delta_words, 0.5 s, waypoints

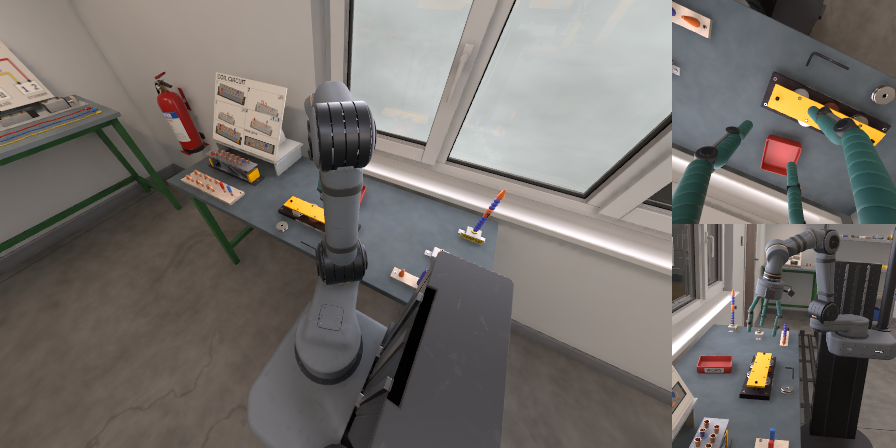R 13 506 569, 13 99 9, -80 16 -58, 96. Base. Head -59 49. Camera 670, 0 75 66, 100 0 0

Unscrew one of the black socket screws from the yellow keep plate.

R right 9 down 19 near 9 tipaway 5 cw 53 tipleft 6 close 67 B499500500 E502500
